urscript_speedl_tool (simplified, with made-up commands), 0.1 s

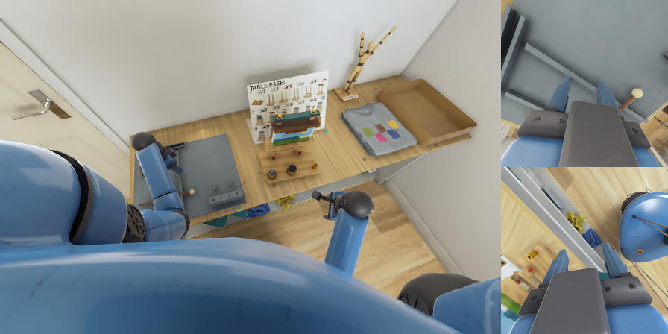R 309 704 205, 8 97 24, -22 25 -94, 66. L -351 753 417, 16 98 9, 65 -3 -76, 52. Base. Camera 1558, 0 88 48, 100 0 0

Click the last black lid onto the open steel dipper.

right: speedl(in_tool([0.000, 0.000, 0.000, 0.00, 0.00, 0.00]), a=5)
right: rq_move(75)
left: speedl(in_tool([-0.176, -0.149, -0.052, 0.02, -0.04, 0.11]), a=5)
left: rq_move(115)
set_base([0.000, 0.000, 0.00])
